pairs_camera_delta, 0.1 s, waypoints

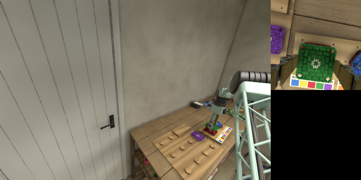R 799 364 939, 0 94 35, 84 -19 51, 98. Base. Camera 776, 0 -94 -34

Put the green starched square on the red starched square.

position x=+0 y=+18 z=+7 rotation rx=-0.1 ry=+0.0 rz=+0.1 grip=-5 | base forward=+0 left=+0 turn_left=+0.0
